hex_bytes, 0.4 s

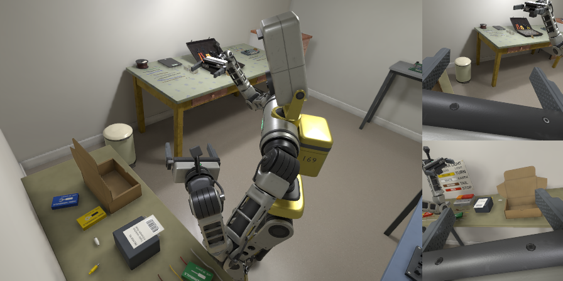R 5 433 1093, -52 7 -85, -86 2 52, 110. L -25 446 551, -24 7 97, 97 12 23, 110. Base. Camera 843, 5 60 80, 100 -8 0

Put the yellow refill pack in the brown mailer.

8078028068008008000008008017F7800800800000BEA7E2739
